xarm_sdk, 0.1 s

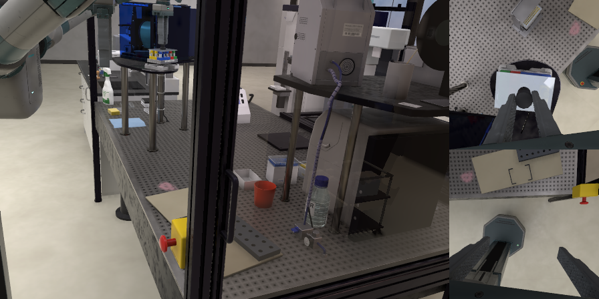R 359 -218 1446, 0 0 -100, 0 -100 0, 128. L 573 618 1427, 1 0 -100, -51 -86 0, 30. Base. Camera 424 -1330 1597, 23 91 -34, 97 -22 7
right.set_servo_cartesian([358.8, -218.0, 1446.1, 179.9, 0.1, 0.0])
right.set_gripper_position(850)
left.set_servo_cartesian([573.4, 617.9, 1427.3, -179.9, -0.4, -30.4])
left.set_gripper_position(199)
base.move(0.0, 0.0, 0.0)

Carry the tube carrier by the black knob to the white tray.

right.set_servo_cartesian([358.1, -218.6, 1446.1, 180.0, 0.1, 0.0])
left.set_servo_cartesian([572.9, 618.4, 1427.4, -179.8, -0.4, -30.4])
left.set_gripper_position(0)
base.move(0.0, 0.1, 0.0)
